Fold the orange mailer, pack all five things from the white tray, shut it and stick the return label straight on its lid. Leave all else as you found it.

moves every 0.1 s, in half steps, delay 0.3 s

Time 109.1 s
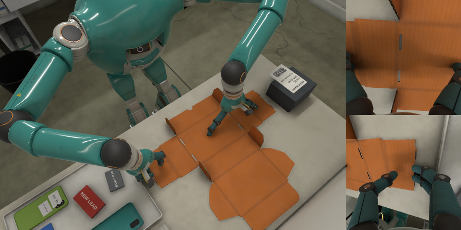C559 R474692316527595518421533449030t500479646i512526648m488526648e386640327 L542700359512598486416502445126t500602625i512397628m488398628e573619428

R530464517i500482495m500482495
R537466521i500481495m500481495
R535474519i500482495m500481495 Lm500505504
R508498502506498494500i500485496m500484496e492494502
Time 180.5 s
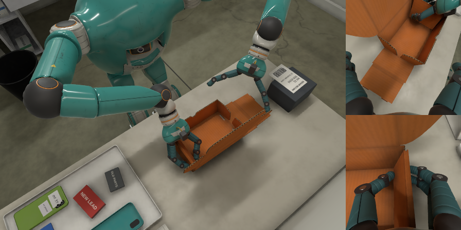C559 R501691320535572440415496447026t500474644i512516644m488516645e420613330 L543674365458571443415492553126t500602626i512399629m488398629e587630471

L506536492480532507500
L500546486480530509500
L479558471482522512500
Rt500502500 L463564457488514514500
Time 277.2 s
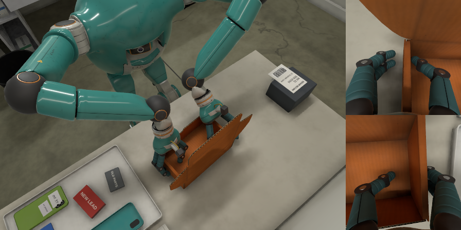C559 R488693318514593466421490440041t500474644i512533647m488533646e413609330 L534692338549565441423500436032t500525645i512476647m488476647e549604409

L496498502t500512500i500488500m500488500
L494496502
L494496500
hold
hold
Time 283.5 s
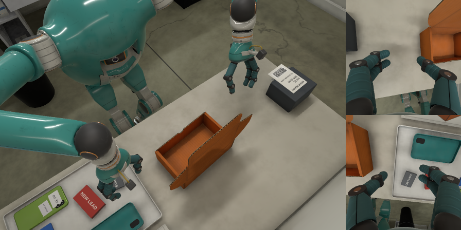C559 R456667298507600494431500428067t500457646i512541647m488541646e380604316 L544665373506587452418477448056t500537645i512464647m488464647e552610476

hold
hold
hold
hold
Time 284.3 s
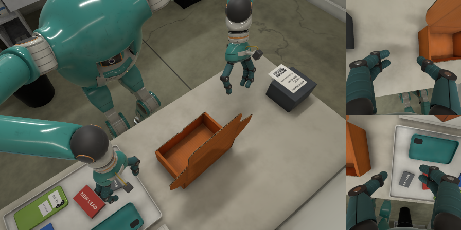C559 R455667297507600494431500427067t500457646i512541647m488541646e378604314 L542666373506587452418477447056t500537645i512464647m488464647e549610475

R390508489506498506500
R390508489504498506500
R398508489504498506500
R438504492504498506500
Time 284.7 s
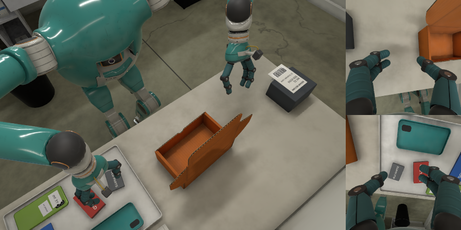C559 R439669295504600497432500427067t500457646i512541647m488541646e365607315 L542665373506587452418477447056t500537645i512464647m488464647e548610475

R480502497
R500500500
hold
R502506500
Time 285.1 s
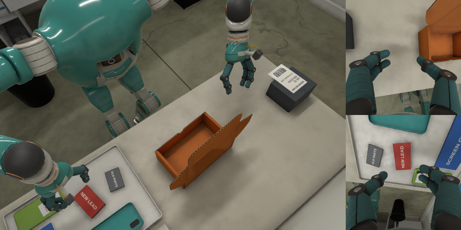C559 R419670293501600500433500425067t500457646i512541647m488541646e349612319 L542665373506587452418477447056t500537645i512464647m488464647e549610475

R504534500
R506566502e506504496
R506580502500498500500e508506494
R506576502e510510492
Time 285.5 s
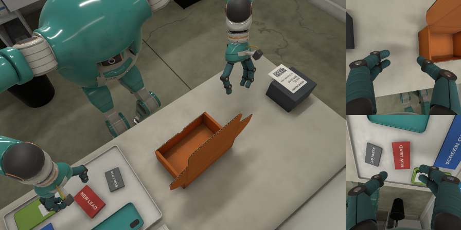C559 R419671293500600500433500425067t500457646i512541647m488541646e350613319 L542666373506587452418477447056t500537645i512464647m488464647e549610475

R502564502e508512492
R500548500e506510494
R500526500e504502498
hold
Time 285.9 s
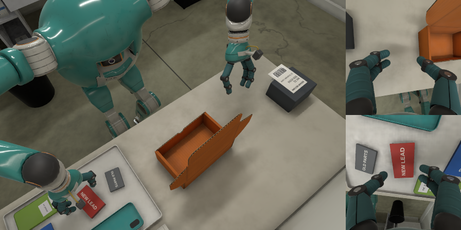C559 R421686293500600500434500425067t500457646i512541647m488541646e352614317 L542666373506587452418477447056t500537645i512464647m488464647e549610475

hold
R500500500
Rt500504500i500496500m500496500
Rt500505500i500495500m500495500
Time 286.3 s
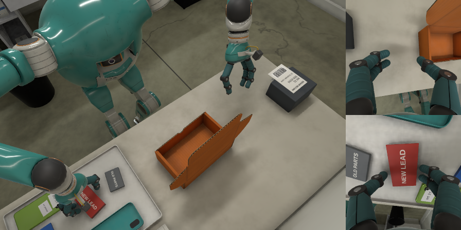C559 R421693293500600500434500425067t500457646i512541647m488541646e353615316 L542666373506587452418477447056t500537645i512464647m488464647e549610475

R500502500t500505500m500495500
Rt500505500i500495500m500495500
Rt500505500i500495500m500495500
Rt500505500i500495500m500495500
Rt500501500i500495500m500495500
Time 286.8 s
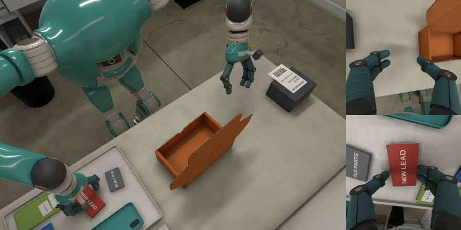C559 R421693293500600500434500425059t500461646i512537647m488537646e353615316 L542666373506587452418477447056t500537645i512464647m488464647e549610475

Rt500504499i500497499m500498500
Rt500509498i500494499m500495499
Rt500515497i500491498m500491498
Ri500490498
Rt500515497i500489498m500489498
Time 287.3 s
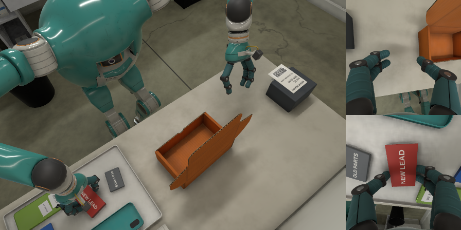C559 R421693293500600500434500425052t500464646i512533647m488533647e353615316 L542666373506587452418477447056t500537645i512464647m488464647e549610475

hold
Rt500514497
R500498500
R500488500
R500476500
R502456500
R510440502
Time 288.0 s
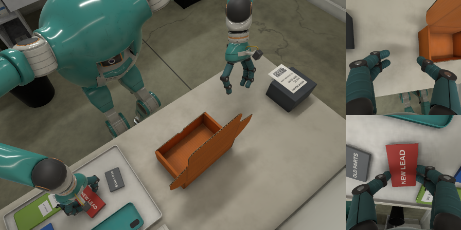C559 R421693293500600500434500425050t500466645i512533647m488533647e353615316 L542666373506587452418477447056t500537645i512464647m488464647e549610475

R538444511500502500500
R570454518498504500500
R591466524498504500500
R599472527500504498500e584472486
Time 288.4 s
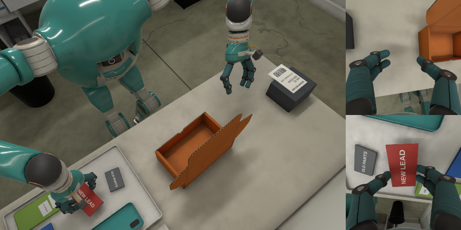C559 R422684294500600500434500425050t500466645i512533647m488533647e352614317 L542666373506587452418477447056t500537645i512464647m488464647e549610475

R603476529500506498500e592470492
R603478531500506498500e594474496
R599484537500506498500e590482500
R597488543500506498500e590484506
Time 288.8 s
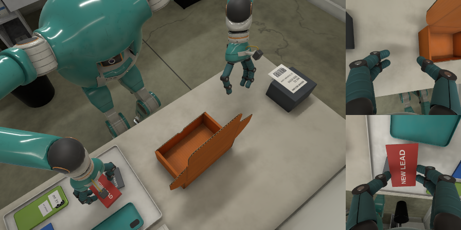C559 R439676298500600499432500427050t500466645i512533647m488533647e367608314 L542666373506587452418477447056t500537645i512464647m488464647e549610475

R595492550500504498500e590490510
R593496554498504498500e588490516
R590502558498506498500e587492520
R590502562500506498500e587496524
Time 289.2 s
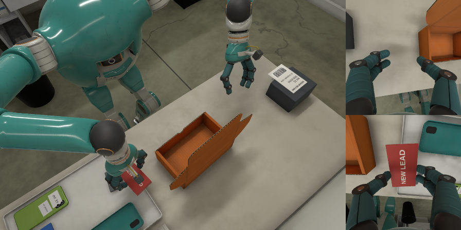C559 R464672308501600499428500431050t500466645i512533647m488533647e392603315 L542666373506587452418477447056t500537645i512464647m488464647e549610475

R590504562500506498500e585502528
R588504562500506498500e585504534
R588504562500504498500e585506540
R582502558500504498500
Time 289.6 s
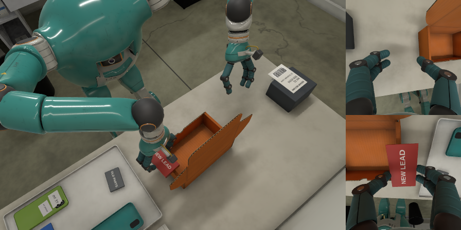C559 R481671319501600498426499433050t500466645i512533647m488533647e407602318 L542665373506587452418477447056t500537645i512464647m488464647e549610475

R549502535
R516502512
hold
hold
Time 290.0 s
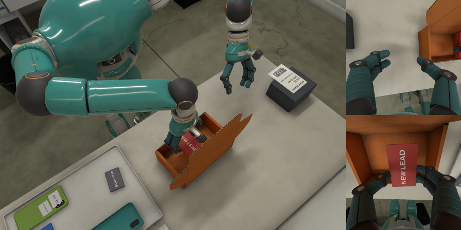C559 R500672332502600497423500436050t500466645i512533647m488533647e426604327 L542666373506587452418477447056t500537645i512464647m488464647e548610475

hold
hold
R500498498
hold
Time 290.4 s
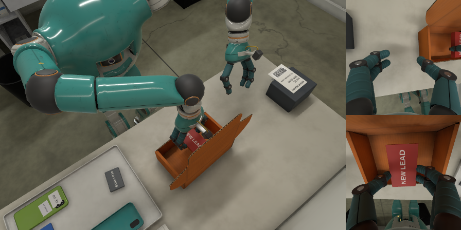C559 R502673333502600497423500436050t500466645i512533647m488533647e428604328 L542666373506587452418477447056t500537645i512464647m488464647e548610475

hold
hold
R500532500
R500566500
R500578502
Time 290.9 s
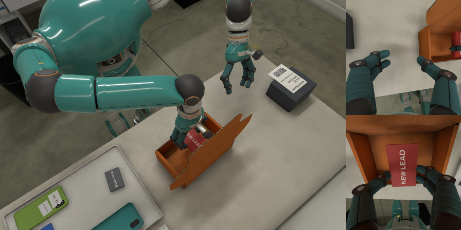C559 R502672333502600497423500436050t500466645i512533647m488533647e427604328 L542666373506587452418477447056t500537645i512464647m488464647e549610475

R500570502
R500558502
R500544500
R500524500
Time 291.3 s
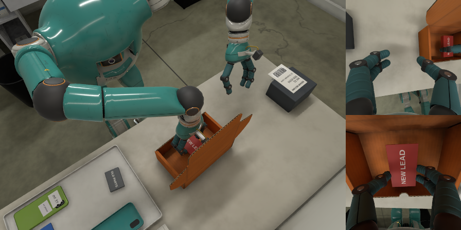C559 R502685333502600498423500436050t500466645i512533647m488533647e429609326 L542666373506587452418477447056t500537645i512464647m488464647e549610475

hold
hold
R500502500500498500500t500510498i500492499m500492499
Rt500504500i500497500m500497500
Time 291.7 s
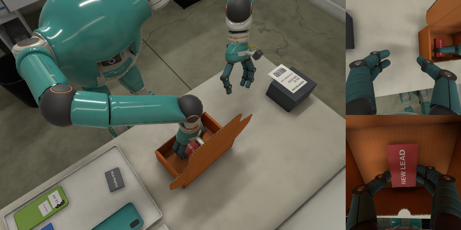C559 R502693333502600497423500436050t500466645i512533647m488533646e430614325 L542666373506587452418477447056t500537645i512464647m488464647e549610475

Rt500499500i500501500m500501500
Rt500498500i500502500m500502500
Rt500497500i500503500m500503500
Rt500496500i500504500m500504500
Rt500496500i500504500m500505500
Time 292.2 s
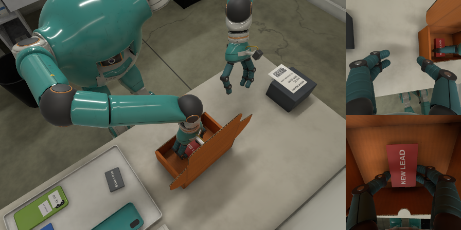C559 R502693333502600497423500436053t500465646i512534647m488534647e430614325 L542666373506587452418477447056t500537645i512464647m488464647e548610475

Rm500505500
Rm500505500
hold
hold
hold
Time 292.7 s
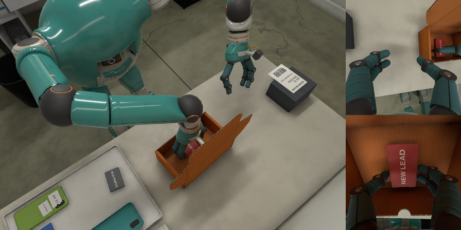C559 R502693333502600497423500436061t500460646i512538647m488538646e430614325 L542666373506587452418477447056t500537645i512464647m488464647e549610475

R500494500
R500464500e494476506
R500432500m500499501
R500416498m500498500
R496418496
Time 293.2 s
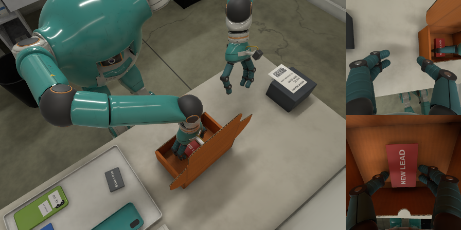C559 R502693333502600497423500436063t500460646i512539647m488541646e430614325 L542666373506587452418477447056t500537645i512464647m488464647e548610475

R478432485500504500500
R455450467500508500500
R435474452500510502500
R423494444502510502500e427486470
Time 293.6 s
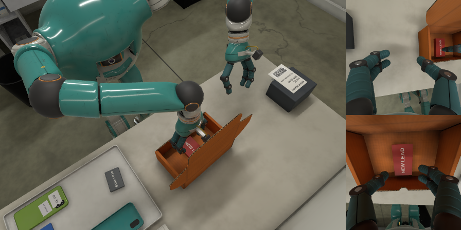C559 R502677333502600497423500436063t500460646i512539647m488540647e428606327 L542666373506587452418477447056t500537645i512464647m488464647e549610475

R418502442502510502500
R418502442500510502500
R416502442500512502500
R415504444502512502500
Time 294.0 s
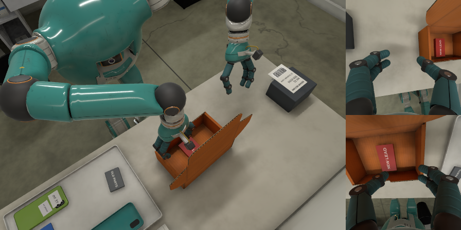C559 R489670324502600498419500441063t500460646i512539647m488539646e414602321 L542666373506587452418477447056t500537645i512464647m488464647e548610475

R413508452502512502500e418502486
R409512462500512502500
R408518482500512500500
R406528500500512502500
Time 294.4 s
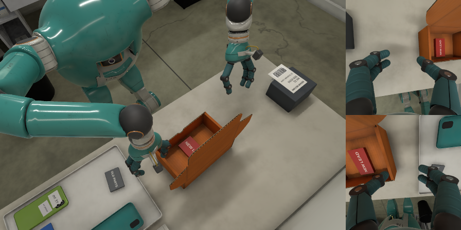C559 R471670311501600499415500448063t500460646i512539647m488539646e396602316 L542666373506587452418477447056t500537645i512464647m488464647e549610475

R408534516500512502500
R419534524502510502500
R450520517502506502500
hold
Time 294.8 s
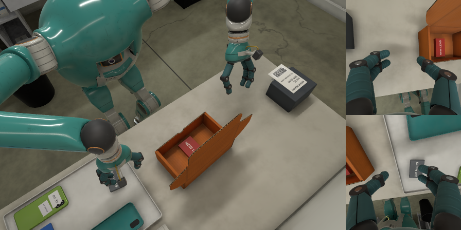C559 R450675307501600499410500456063t500460646i512539647m488539646e377604314 L542666373506587452418477447056t500537645i512464647m488464647e549610475

R500502500
R500500500500500500500
R500500500
R500506500t500501500i500499500
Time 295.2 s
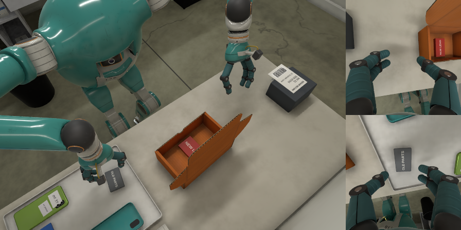C559 R439680311500600500408500461063t500460646i512539647m488539646e366607315 L542666373506587452418477447056t500537645i512464647m488464647e549610475

R500534500t500504500i500497500m500497500
R498562500t500501500i500499500m500499500
R498564502t500505499i500496499m500496500
R500550502t500499500i500500499m500499500
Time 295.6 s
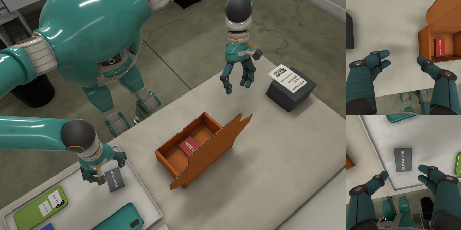C559 R439680311500600500408500461062t500460646i512539647m488539646e366607315 L542666373506587452418477447056t500537645i512464647m488464647e549610475

R500526500t500499500i500501500
Rm500501500
R500500500
hold
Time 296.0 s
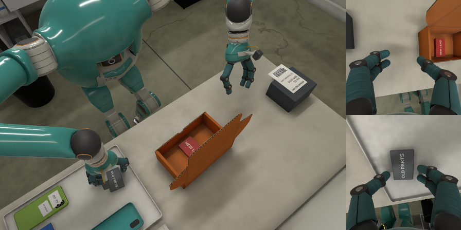C559 R439692311500600500408500461056t500463645i512536646m488537646e368611313 L542666373506587452418477447056t500537645i512464647m488464647e549610475

Rt500504500i500496500m500496500
R500504500t500505500i500495500m500495500
R500506500t500505500
Rt500505500i500495500m500495500
Rt500505500i500495500m500495500
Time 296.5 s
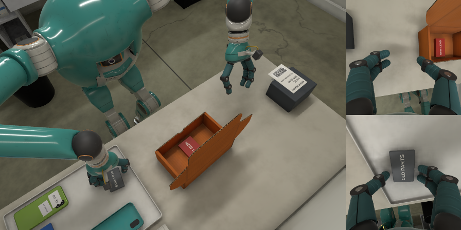C559 R439693311500600500408500461057t500463646i512537647m488536646e368611313 L542666373506587452418477447056t500537645i512464647m488464647e549610475

Rt500505500i500495500
Rt500505500i500495500m500495500
R498496500t500502500i500495500m500495500
R498482500i500499500m500499500
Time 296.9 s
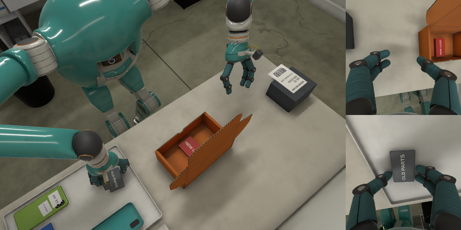C559 R439693311500600500408500461047t500468646i512532647m488532646e369611312 L542666373506587452418477447056t500537645i512464647m488464647e549610475

R502460498t500506498i500497499m500498499
R508442498t500511497i500495499m500495499e498480508
R528438491500496500500t500513496i500492498m500492498e520470507
R552442485500492500500t500511497e544472503
